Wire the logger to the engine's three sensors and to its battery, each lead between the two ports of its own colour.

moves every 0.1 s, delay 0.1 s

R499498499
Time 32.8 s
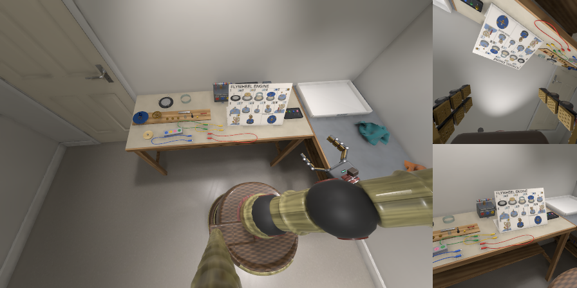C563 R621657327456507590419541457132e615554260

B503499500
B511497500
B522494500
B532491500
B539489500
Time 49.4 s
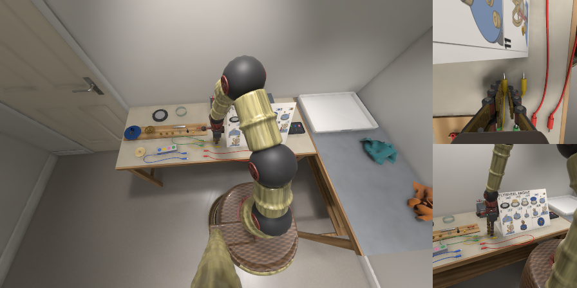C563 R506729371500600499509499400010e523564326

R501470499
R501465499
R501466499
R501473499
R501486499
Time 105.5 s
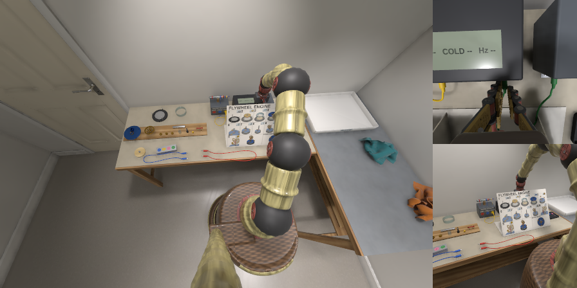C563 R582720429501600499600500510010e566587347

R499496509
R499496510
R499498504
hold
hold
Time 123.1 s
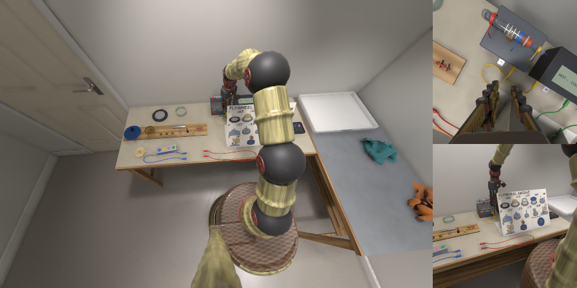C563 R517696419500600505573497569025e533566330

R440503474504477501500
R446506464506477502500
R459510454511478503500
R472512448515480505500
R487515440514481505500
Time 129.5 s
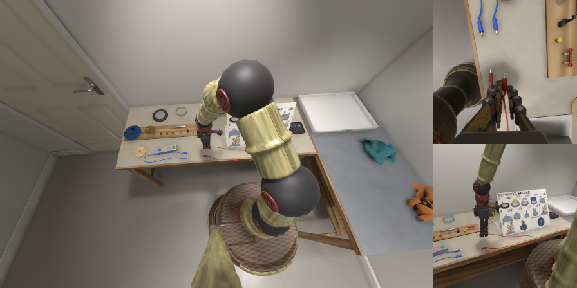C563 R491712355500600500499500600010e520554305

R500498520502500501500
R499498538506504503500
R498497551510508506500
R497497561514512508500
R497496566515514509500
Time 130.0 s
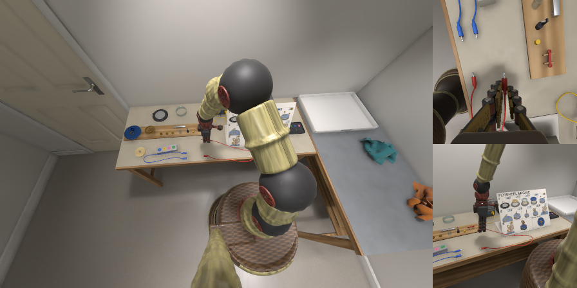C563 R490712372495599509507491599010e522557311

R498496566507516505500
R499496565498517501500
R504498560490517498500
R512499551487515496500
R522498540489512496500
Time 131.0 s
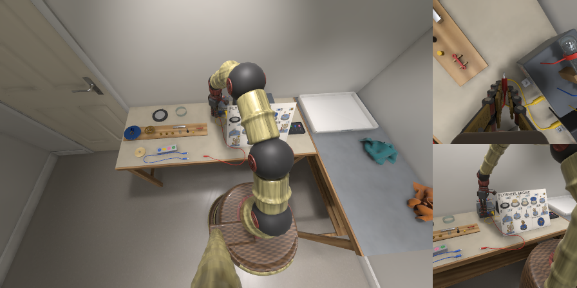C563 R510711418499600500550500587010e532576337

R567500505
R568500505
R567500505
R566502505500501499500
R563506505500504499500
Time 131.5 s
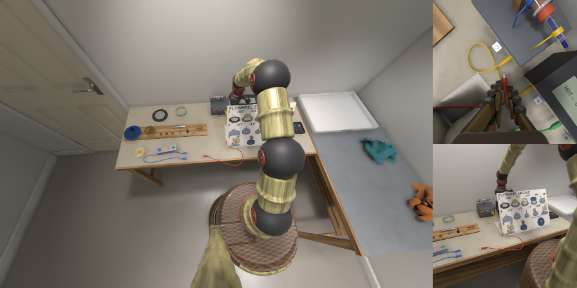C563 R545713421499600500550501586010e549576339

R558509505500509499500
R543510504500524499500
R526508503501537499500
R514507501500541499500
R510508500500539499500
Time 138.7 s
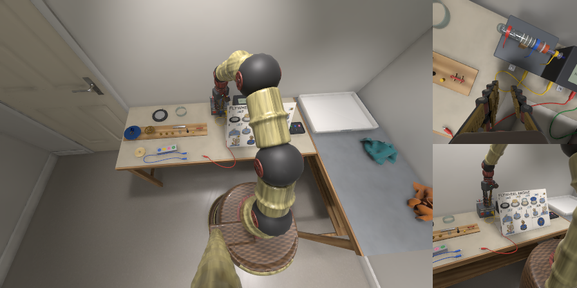C563 R506696416499600507582497557026e530565327

R452498463514485505500
R461497454520484507500
R474497445520484507500
R485497440516485505500
R495499436508485501500
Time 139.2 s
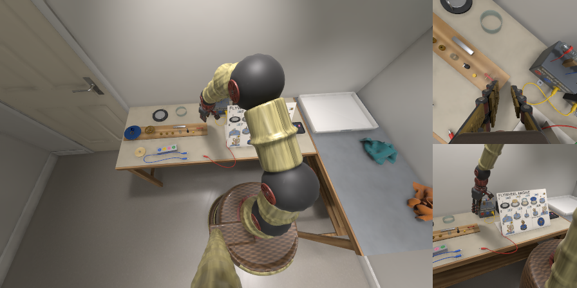C563 R487696393485593534564483575026e526552306

R501501432501485497500
R505504431496486495500
R507509431493486494500
R508518434490487493500
R507526440488489491500
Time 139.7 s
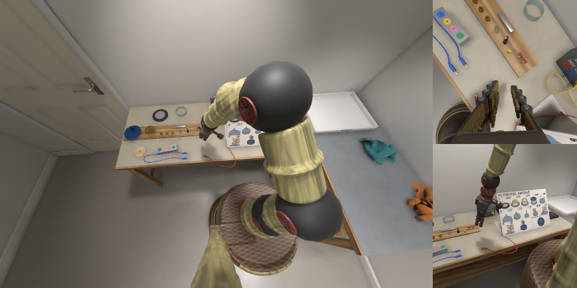C563 R488700359485596525542483589026e528546291

R506535453486491490500
R505541466484493489500e472522531
R503540481486495491500e472526535
R502534491491498494500e477526530
R503525495495499498500e486520521
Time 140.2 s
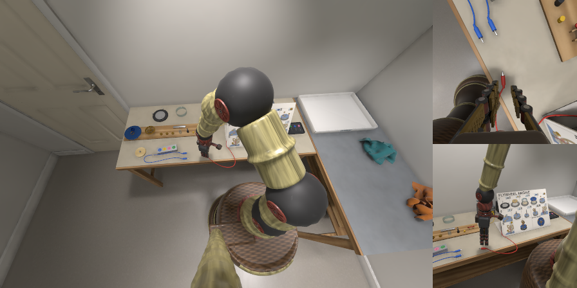C563 R490720343500600502530499595026e517556302

R502515497e492513514
R501506499500500500500
hold
hold
R501499499
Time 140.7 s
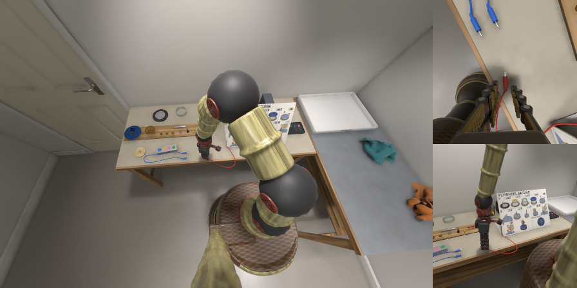C563 R490724343500600500530500596026e514559306

hold
R502501499
R501502500
R501504500500499500500
R501504500
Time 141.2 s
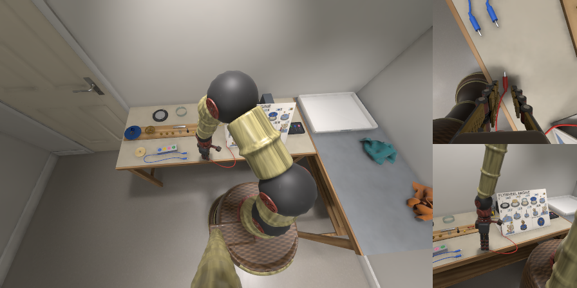C563 R490726343500600500529500596026e514561307

R502504499
R501503500
R501504500
R501504500
R501504499
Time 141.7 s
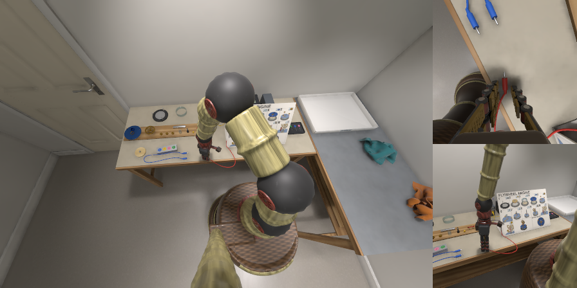C563 R490729343500600500529500596026e513563309

R500503499
R501498499
hold
hold
hold
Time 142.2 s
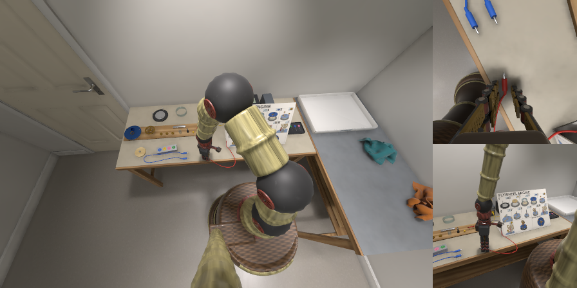C563 R490729343500600500529500596026e513563309

hold
hold
R501498499500500500474
hold
hold
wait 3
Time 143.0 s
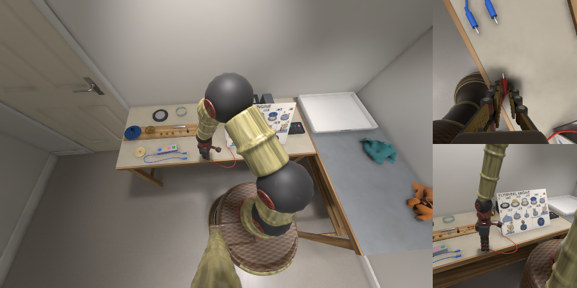C563 R490729343500600500529500596011e513563309

R501499499
hold
hold
R501494499
R501487499
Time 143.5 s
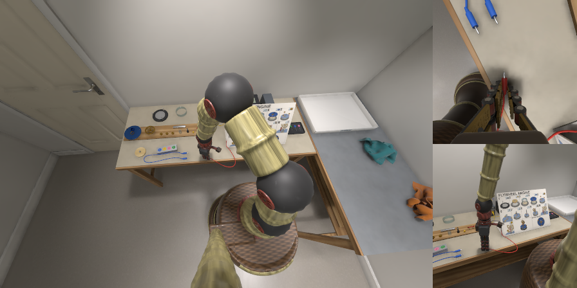C563 R490729343500600500529500596010e513563308

R500477499
R500469499
R501466499
R501467499
R501475500
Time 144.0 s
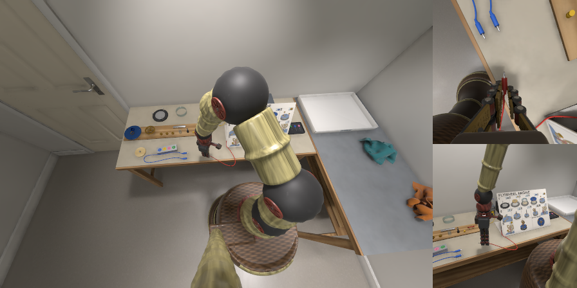C563 R490715343500600500529500596010e518553300

hold
hold
hold
R501498499
hold
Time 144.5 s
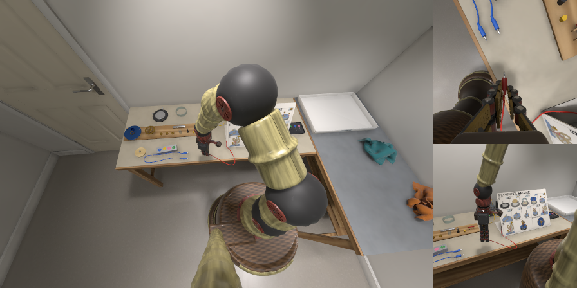C563 R490712343501600500529500596010e519552299

R502497498
R502498499
R502498500500500501500
hold
hold
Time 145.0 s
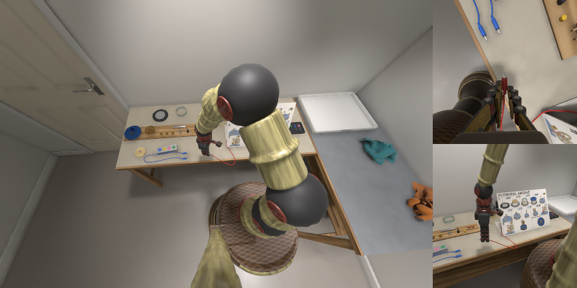C563 R491712343500600500529500596010e520551299

R501494505501501500500
R501490515503504501500
R501489532507510504500
R501491548510516508500
R501493559513522510500
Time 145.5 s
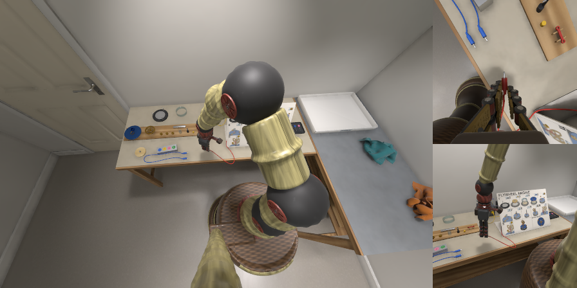C563 R491709356495600508542495591010e523551301

R502493564514526511500
R504494564511530511500
R507494564508531511500
R511495565504532510500
R515496563500532508500
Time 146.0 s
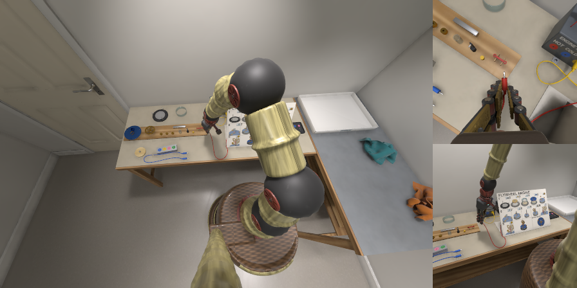C563 R493707389487595529582494556010e526556311

R519499561493530504500
R521503557486527501500
R519511549482522498500
R515519538482517496500
R510525522486511496500
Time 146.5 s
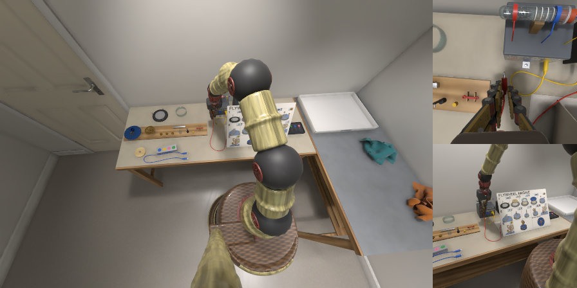C563 R502712416497600508599502515010e527573333

R505526510492506497500
R503521501497502499500
R502513499
R501506499
R501502499500500500500
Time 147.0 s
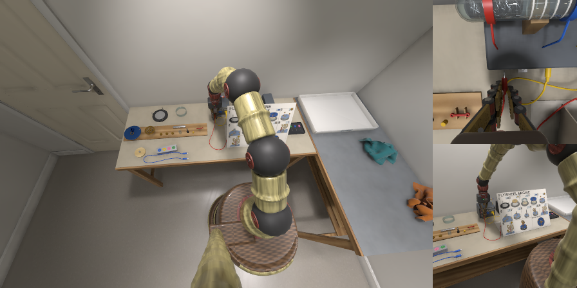C563 R504722419500600500600500510010e526583340

hold
hold
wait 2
R501497500
R502496501
R502496503
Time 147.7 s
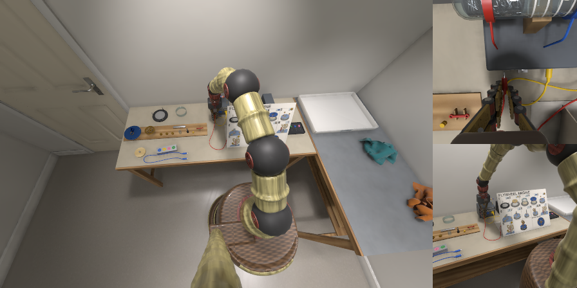C563 R504722419500600500600500509010e525584340

R501498505
R500498506
R500498505
R500498504
R501499504
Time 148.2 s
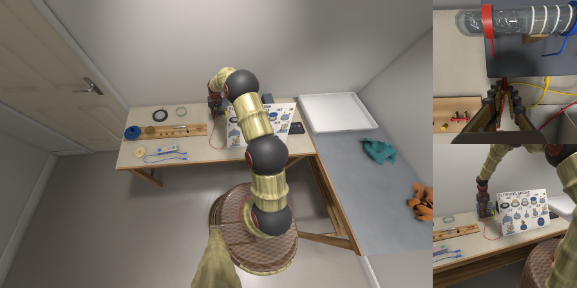C563 R504721422500600500600500509010e525586342

hold
hold
R500498506
R500498508
R500497510
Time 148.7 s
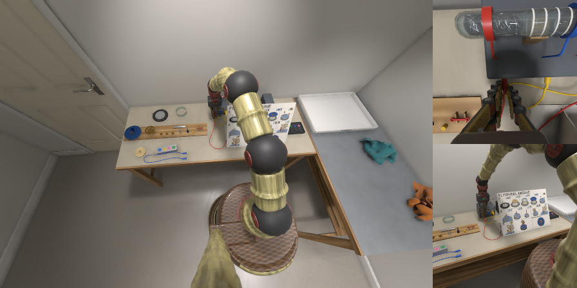C563 R503721424500600499600500510010e525587344

R500497506
R500496507
R500495509
R499495510
R499494511
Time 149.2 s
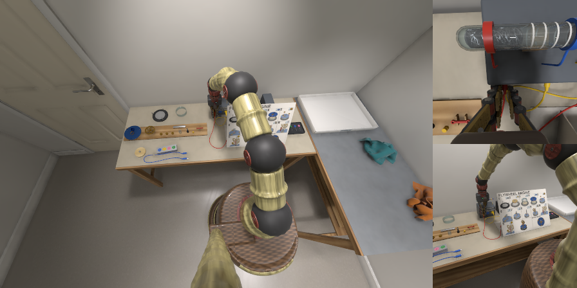C563 R503721425501600498600500509010e525589345

R499494512
R499493511
R499493511
hold
hold
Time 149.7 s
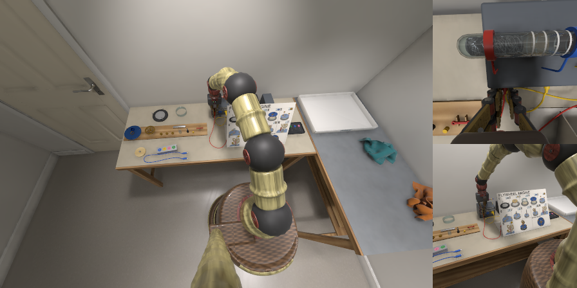C563 R503721427501600497600499509010e525590346

R500496506
R500498501
R500498498
R501498497
R501498497
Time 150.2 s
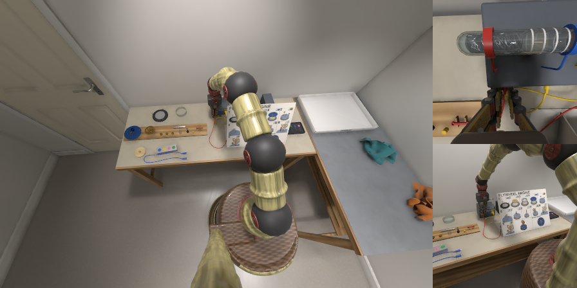C563 R503722425500600499600500510010e525588344

R501498497
hold
hold
R501498498
R500498500500500500516
hold
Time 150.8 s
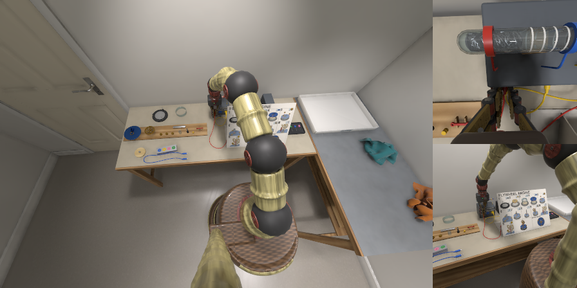C563 R503722425500600500600500509010e525587343

hold
hold
hold
R502498499
R502496499
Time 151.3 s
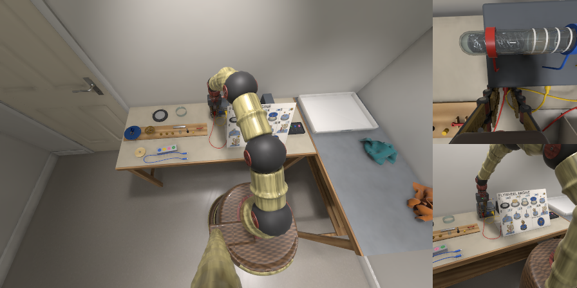C563 R503722425500600500600500510026e525588343

R501487498
R498476495502502501500
R489467483505507502500
R479464468509513504500
R473467459513519508500
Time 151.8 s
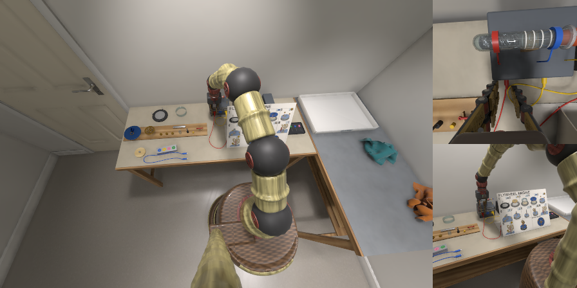C563 R498710418498600507600502500026e525575333

R471474457516523512500
R469481455515526515500
R465485451512530519500
R462489446505534520500
R462494443496535519500
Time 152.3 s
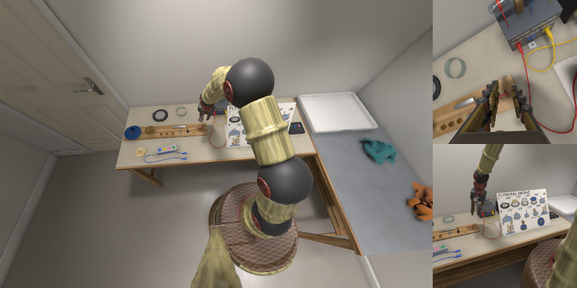C563 R482701398484592535587530461026e522556309

R461501443489535518500
R461509443485534515500
R461515444483533510500
R463520445480531505500
R466523448479527499500
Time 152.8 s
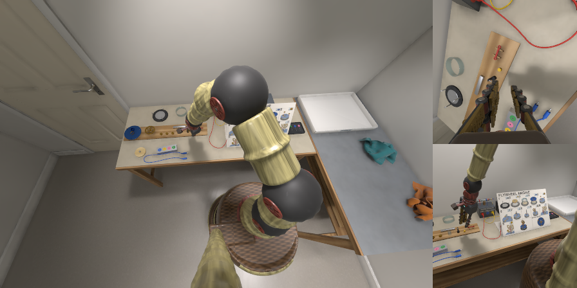C563 R462705369481594527539533414026e512555300

R470525453479522493500
R476527463481516490500
R484529474486509491500
R492526485492504494500
R498520493
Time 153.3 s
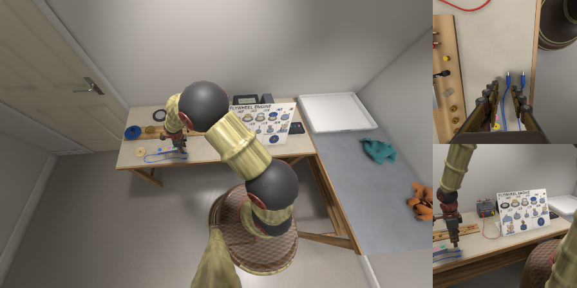C563 R450720350499600502512502401026e496567304

R500512498499500500500
hold
hold
hold
hold
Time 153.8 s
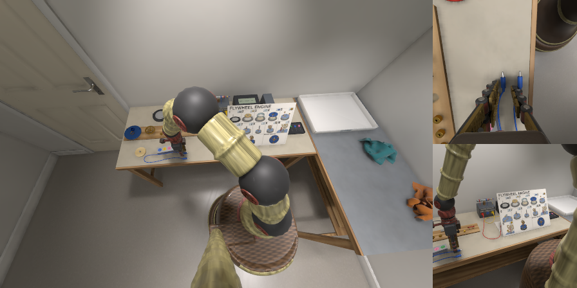C563 R449724349500600500511500401026e494569306

hold
R501499500
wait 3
R501499499
R500501500
R500503501
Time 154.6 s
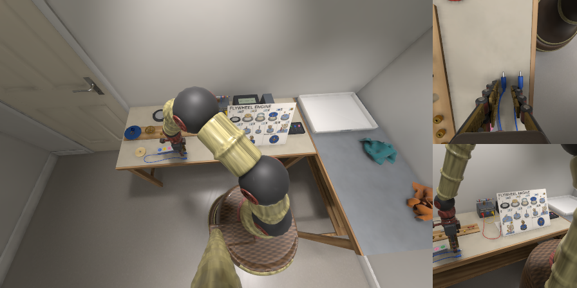C563 R449725349500600500511500401026e494570306

R499504501500499500500
R500504500
R500504500
R501503500
R501503499
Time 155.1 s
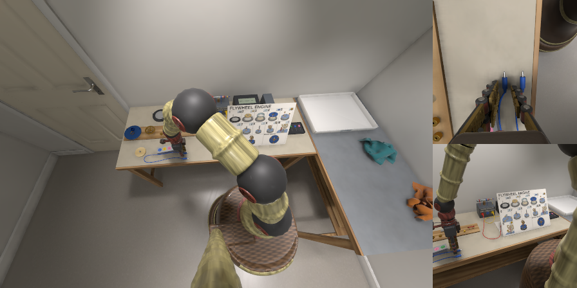C563 R449728350501600500512500401026e493572307

R501504499
R501504499
R501503499
R501498499
hold
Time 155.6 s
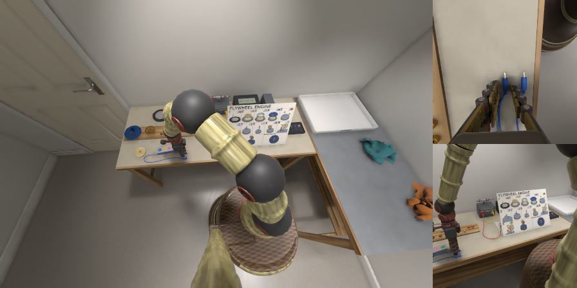C563 R448730350500600500512500401026e492574308

hold
hold
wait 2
R501498499500500500474
hold
hold
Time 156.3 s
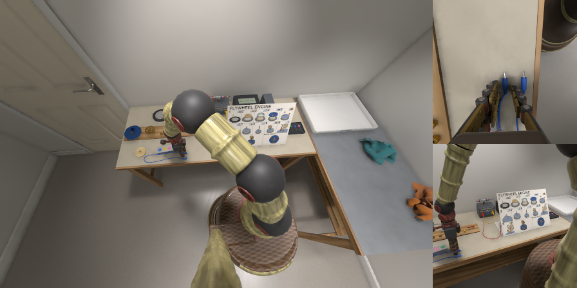C563 R448730350501600500512500401026e492573308

hold
hold
hold
hold
hold
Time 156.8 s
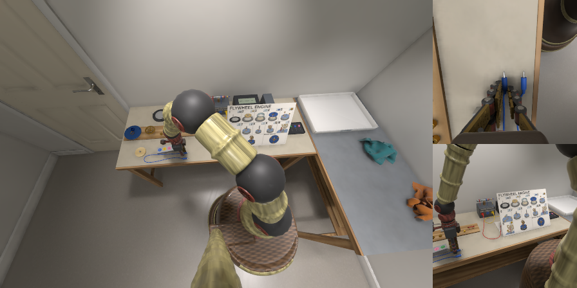C563 R448730350501600500512500401011e492573308

hold
hold
R501497499
R501491499
R501484499
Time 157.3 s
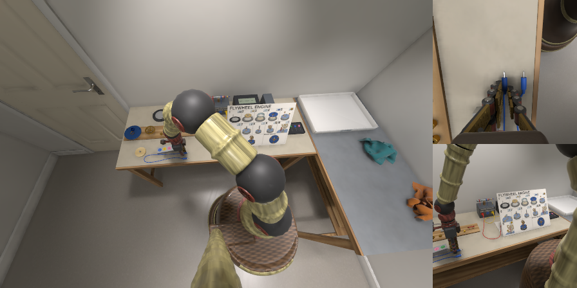C563 R449729350501600500512500401010e493573307

R501474499
R501466499
R501464499
R501468499
R501481500
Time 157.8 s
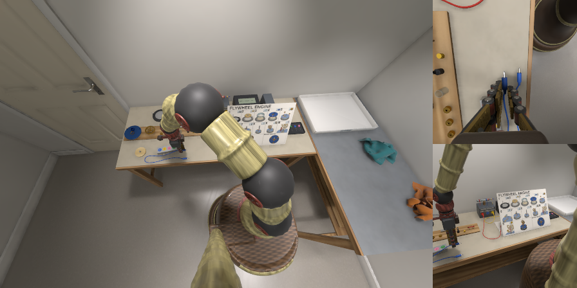C563 R448714350500600500512500401010e498563303

hold
R501499499
hold
R501497499
hold
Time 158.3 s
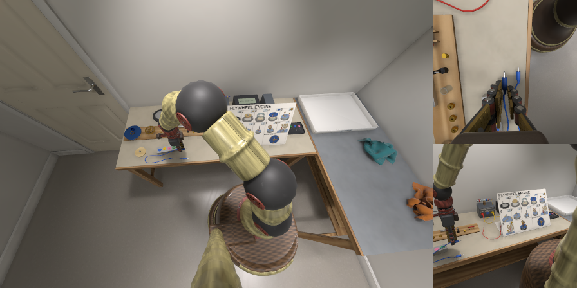C563 R449712350501600500512500401010e498562302

hold
R501498499
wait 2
R510498504501500501500
R521497510502499502500
R536497519505494505500
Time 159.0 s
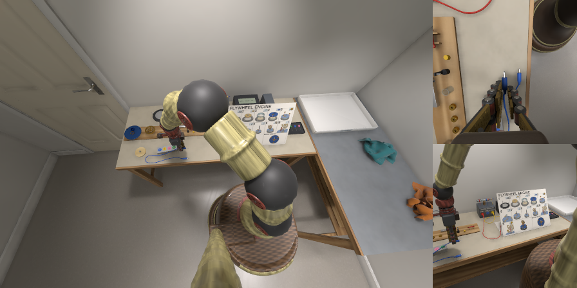C563 R453712352499600501513501401010e501561303

R548497527510488507500
R556497533516481507500
R558497537520477505500
R555497540517474499500
R552498544511473493500
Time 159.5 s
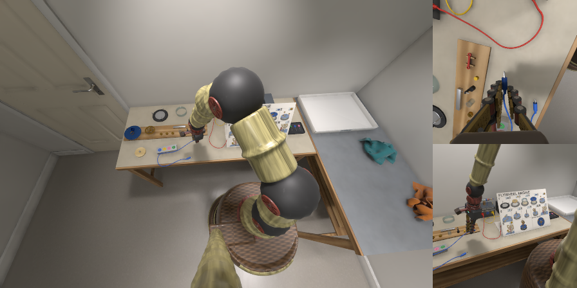C563 R478711370485596523544527414010e518556305

R548499550501471488500
R545499554492470485500
R540499557487471485500
R536500559487473488500
R533502560491476492500
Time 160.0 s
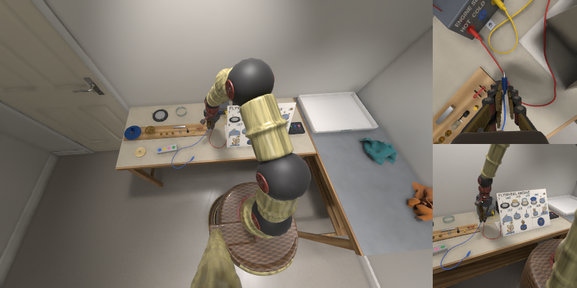C563 R501712397497600505584505447010e526566324

R531505557496478496500
R527510546499477499500
R522513533501474500500
R515514520502473500500
R510513510502475499500
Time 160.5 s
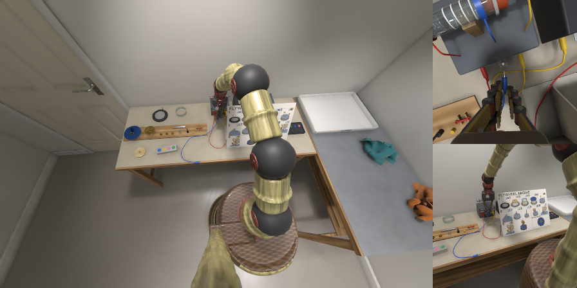C563 R513718418499600499599501488010e531580339

R506510504501481499500
R504506501500487500500
R503502500500493500500
hold
R501498499
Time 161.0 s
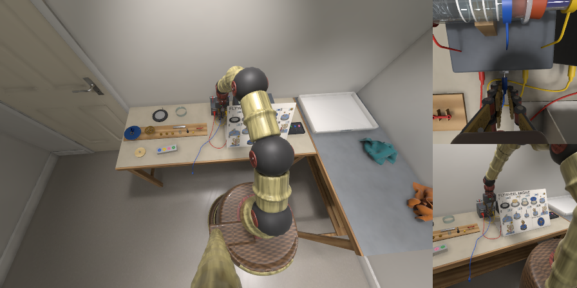C563 R515722420500600500600500509010e532583341

hold
hold
hold
R500499499
hold
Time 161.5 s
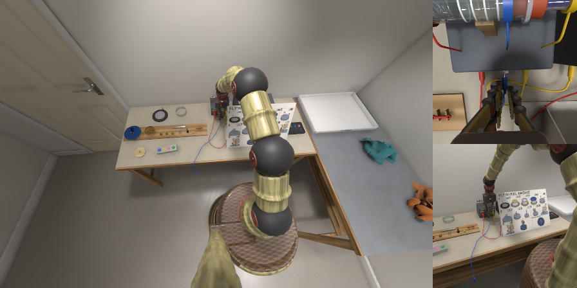C563 R515722420500600500600500509010e531583341

hold
hold
hold
hold
hold
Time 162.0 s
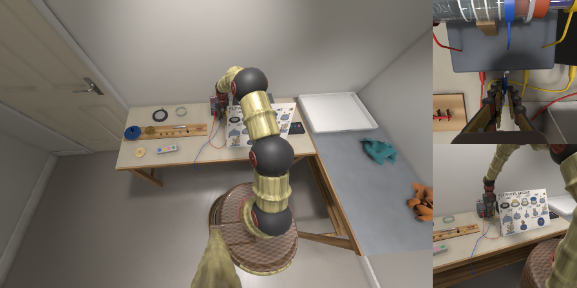C563 R515722420500600500600500509010e531583341

hold
hold
hold
hold
hold
